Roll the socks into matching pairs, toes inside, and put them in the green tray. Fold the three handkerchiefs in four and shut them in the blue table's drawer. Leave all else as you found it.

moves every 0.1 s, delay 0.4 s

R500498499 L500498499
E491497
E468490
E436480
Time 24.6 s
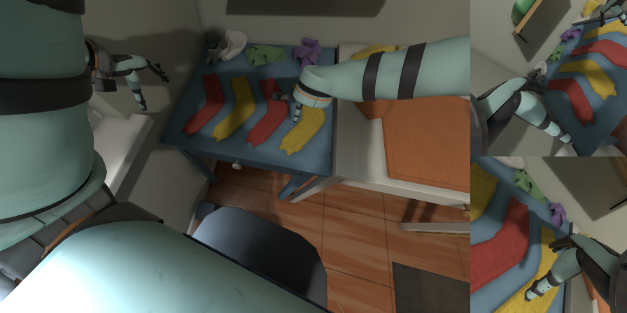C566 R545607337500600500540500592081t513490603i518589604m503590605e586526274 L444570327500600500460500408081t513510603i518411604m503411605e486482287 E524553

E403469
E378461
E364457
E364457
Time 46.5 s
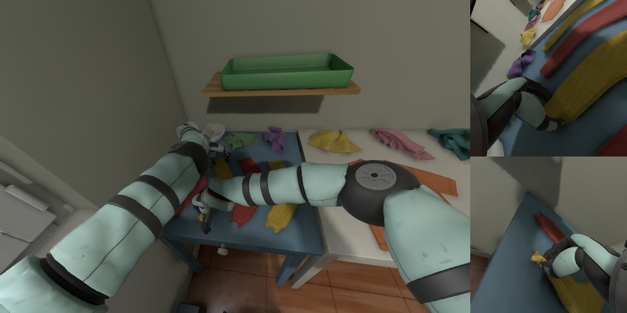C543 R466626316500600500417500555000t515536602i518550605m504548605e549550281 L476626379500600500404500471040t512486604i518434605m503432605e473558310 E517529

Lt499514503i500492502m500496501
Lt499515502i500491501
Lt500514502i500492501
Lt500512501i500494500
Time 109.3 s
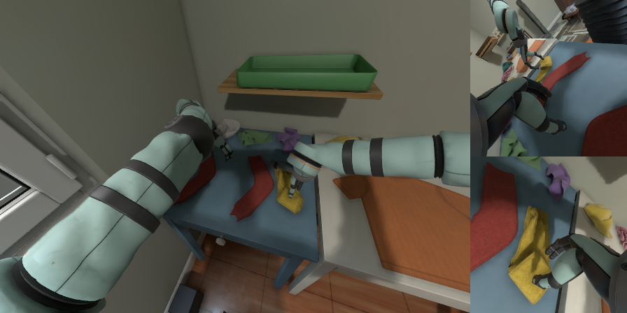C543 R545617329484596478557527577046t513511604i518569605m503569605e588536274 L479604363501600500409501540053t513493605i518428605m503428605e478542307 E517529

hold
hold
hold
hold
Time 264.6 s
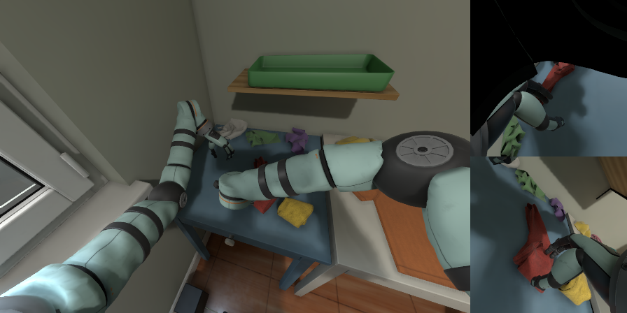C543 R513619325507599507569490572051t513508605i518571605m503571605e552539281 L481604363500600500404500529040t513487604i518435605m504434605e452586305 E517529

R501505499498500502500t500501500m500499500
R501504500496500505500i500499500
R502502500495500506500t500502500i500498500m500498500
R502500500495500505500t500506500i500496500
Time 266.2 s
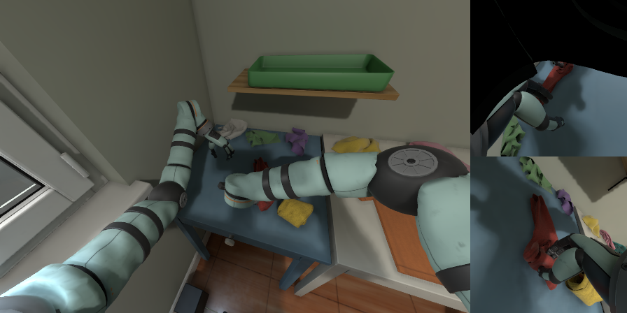C543 R514625326498600498569503572007t514535599i517553603m503557603e558544282 L481604363500600500404500529040t513487604i518435605m504434605e452586305 E517529

R504498502491500509500t499493502i500501500m500501501
R504498502490500510500t499490503i501504501m500502502e516513499
R503498502490500511500i501503501m500500501
R504498503490500510500m500500501
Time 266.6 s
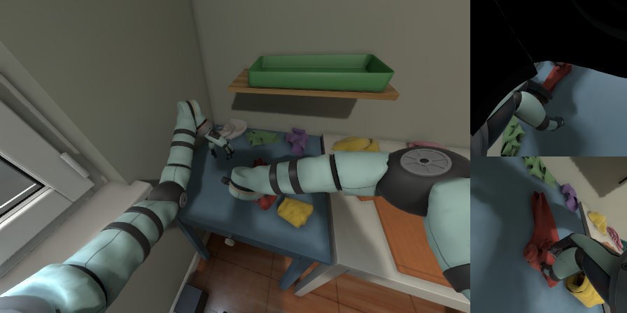C543 R515625327490599489569514571007t514534602i517552604m503554604e563546282 L481604363500600500404500529040t513487604i518435605m504434605e452586305 E517529

R504499502491500509500t500501500i500501501m500499501
R503500501492500509500t501507499i500499500m500499500
R503500502491500509500t502519494i499492497m500496498
R504501502491500509500t503528488i499485494m501492496
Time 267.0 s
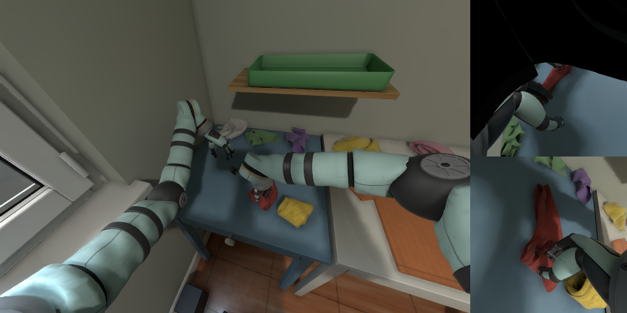C543 R516623328476594475565535567016t513525604i518553604m503554605e569549281 L481603362500600500404500529040t513487604i518435605m504434605e452586305 E517529

R503501502491500509500t503527486i499484493m501492496
R503501501492500508500
R503500501494500506500m500494498
R502501500495500505500t504525487i501485494m500494498
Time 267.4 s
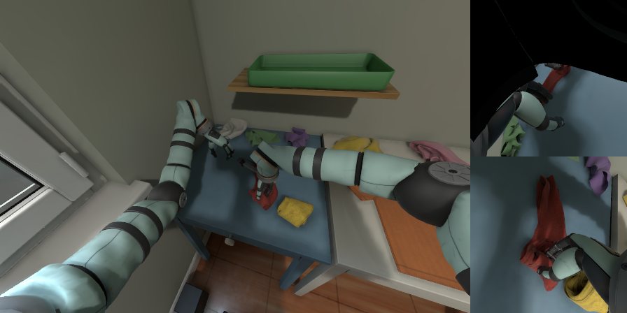C543 R517623329465586464560550562008t513530604i518550604m503551604e571552281 L481603363500600500404500529040t513487604i518435605m504434605e452586305 E517529

R501501499497500503500t504526486m500494498
R501500499i500484493m500493498
R501500498499500501500t503527486i498484493
R500500498
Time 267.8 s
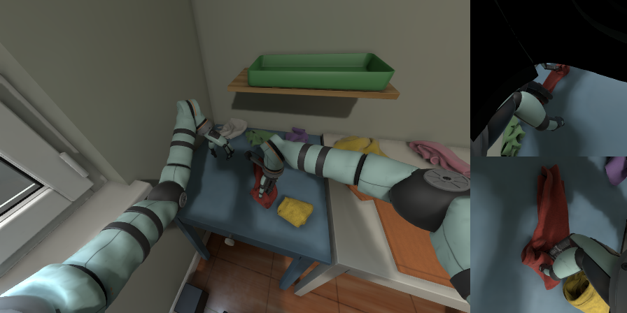C543 R518624330455576453553565555003t513533603i516549603m504548603e571556280 L481603363500600500404500529040t513487604i518435605m504434605e452586305 E517529

R500500498500500500500t504528485
Ri499483493m500493497
Rt503529485
hold
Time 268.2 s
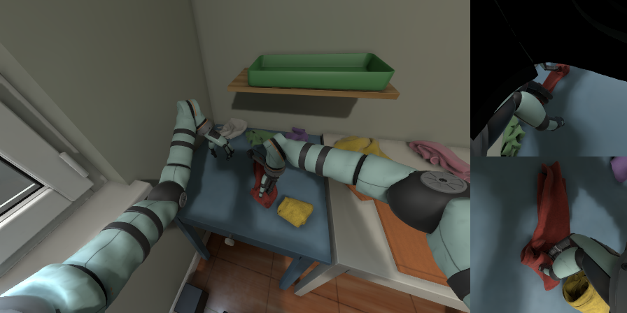C543 R518624330453574451551567553003t513532603i516548603m504547603e571556280 L481604363500600500404500529040t513487604i518435605m504434605e452586305 E517529

Ri498483492m501493497
Rt503530485
Rm501492497
hold
Rt504530484
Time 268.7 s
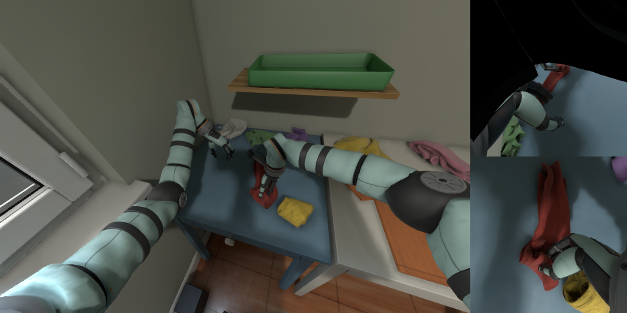C543 R518624330453574451551567553003t513532604i518547604m503546604e571556280 L481604363500600500404500529040t513487604i518435605m504434605e452586305 E517529

Ri500482492
hold
Rt504531484
Ri499482491
Rm500491496
hold
Ri500481491
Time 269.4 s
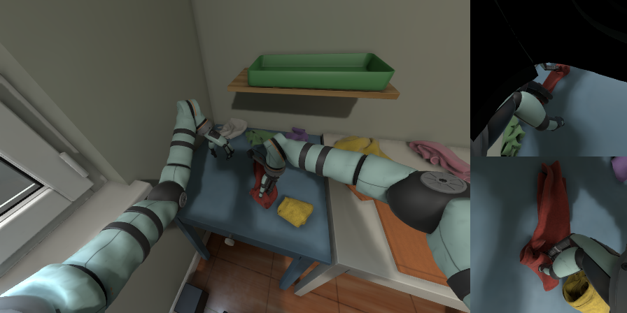C543 R518624330453574451551567553003t513532604i517547605m504546604e571556280 L481603363500600500404500529040t513487604i518435605m504434605e451586305 E517529

Rt504532483
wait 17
R499499496499500500500
R497499494498500501500
R494498492497499503500
R492496490496499504500
R491495488495499505500
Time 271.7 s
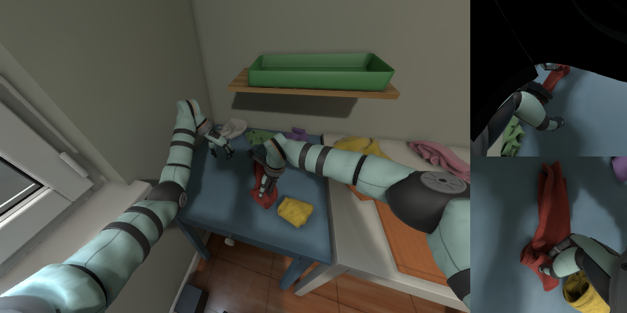C543 R517624330453573451551568553003t513531604i516547605m502546604e571556280 L481603362500600500404500529040t513487604i518435605m504434605e452586305 E517529

R490495488495498505500
R491495488494498505500
R492495489493498506500
R492495489493498507500
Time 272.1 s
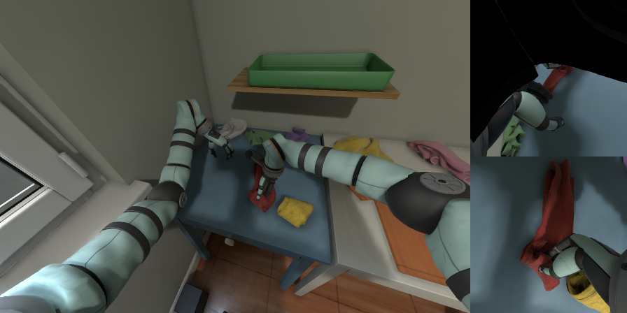C543 R515623327451569447547573550003t513532604i516547605m502546604e571557280 L481603362500600500404500529040t513487604i518435605m504434605e451586305 E517529

R492494488492498508500
R493494489491497508500
R494495490491497507500
R496496492493497506500
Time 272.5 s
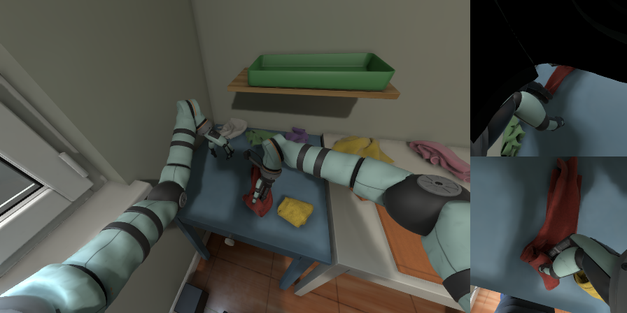C543 R510621321446557438538582543003t513532604i516547605m502546604e570559280 L481603362500600500404500529040t513487604i518435605m504434605e451586305 E517529

R497496495495497505500
R500497501496497503500
R504498507498496501500
R506499510499496500500
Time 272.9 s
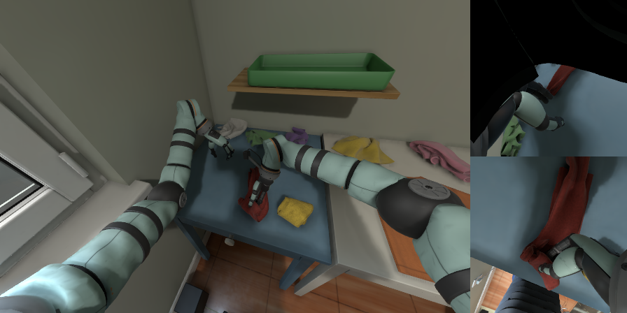C543 R507619318444543429527590534002t513532604i516547605m502546604e568561280 L481603362500600500404500529040t513487604i518435605m504434605e451586305 E517529

R506498511501497500500
R506499510503497498500
R507501509505497497500e467504496
R506502507506498496500
